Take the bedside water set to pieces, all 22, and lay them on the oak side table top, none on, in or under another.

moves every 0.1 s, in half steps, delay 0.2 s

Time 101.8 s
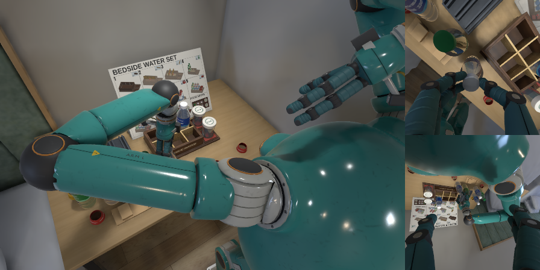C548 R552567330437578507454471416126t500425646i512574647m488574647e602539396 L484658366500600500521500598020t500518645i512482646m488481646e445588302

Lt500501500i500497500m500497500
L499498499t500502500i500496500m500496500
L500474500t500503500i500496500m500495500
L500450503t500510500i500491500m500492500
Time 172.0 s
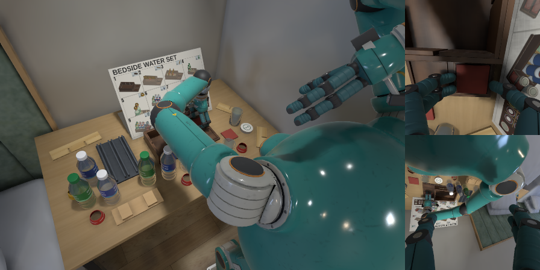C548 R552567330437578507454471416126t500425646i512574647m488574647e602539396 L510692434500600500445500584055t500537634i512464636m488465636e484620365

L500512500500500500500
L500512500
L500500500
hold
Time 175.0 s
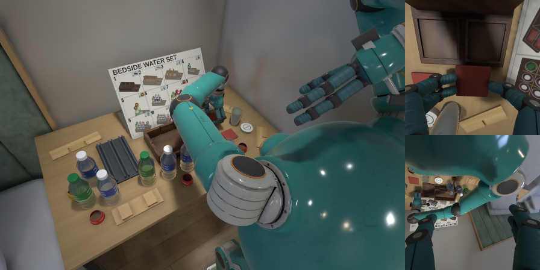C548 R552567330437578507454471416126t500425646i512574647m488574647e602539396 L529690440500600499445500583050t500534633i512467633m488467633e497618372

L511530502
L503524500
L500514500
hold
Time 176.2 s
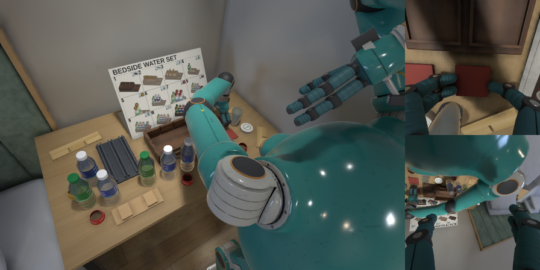C548 R552567329437578507454471416126t500425646i512574647m488574647e602539396 L534697442500600500445500583051t500534633i512466633m488466633e507622374

L499442501501500499500i500500501
L500426500
L499416499
L501418499t500501499
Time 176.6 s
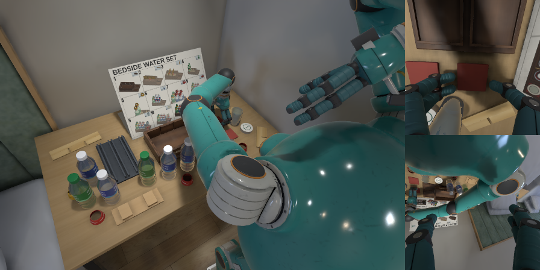C548 R552567330437578507454471416126t500425646i512574647m488574647e602539396 L534690442500600500445500583057t500537637i512463637m488463637e504619375

L501418499
L500418500
L500428500
L500442500
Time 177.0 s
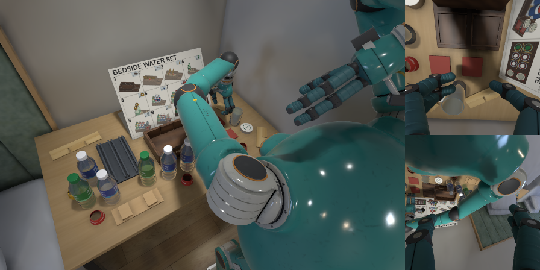C548 R552567330437578507454471416126t500425646i512574647m488574647e602539396 L534672442500600501445500583057t500538636i512464637m488464637e500610375

L500456500
L500470500
L500486500
hold
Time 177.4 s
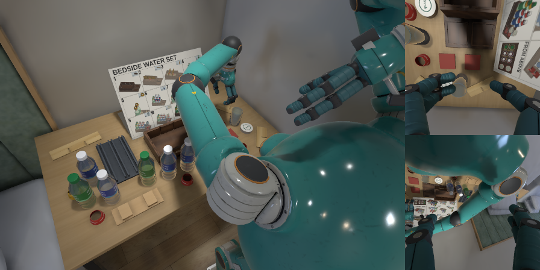C548 R552567330437578507454471416126t500425646i512574647m488574647e602539396 L534659442500600500445500583057t500538636i512464637m488464637e499603376

hold
hold
hold
hold
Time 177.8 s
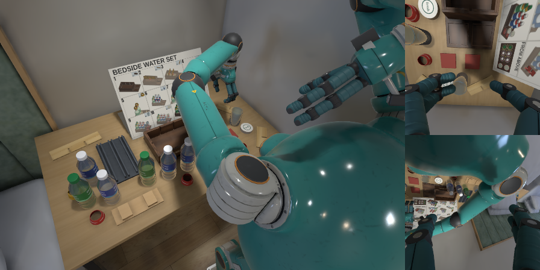C548 R552567330437578507454471416126t500425646i512574647m488574647e602539396 L534657442500600500445500583057t500538636i512464637m488464637e499602376

hold
hold
hold
hold
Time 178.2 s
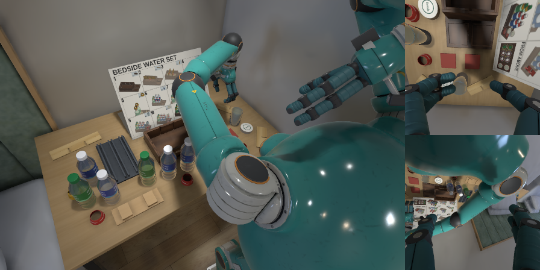C548 R552567330437578507454471416126t500425646i512574647m488574647e602539396 L534657442500600500445500583057t500538636i512464637m488464637e499602376

hold
hold
hold
hold
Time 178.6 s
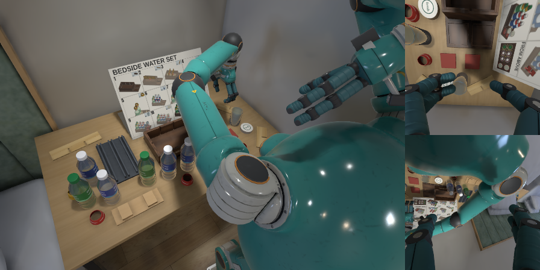C548 R552567330437578507454471416126t500425646i512574647m488574647e602539396 L534657442500600500445500583057t500538636i512464637m488464637e499602376

done
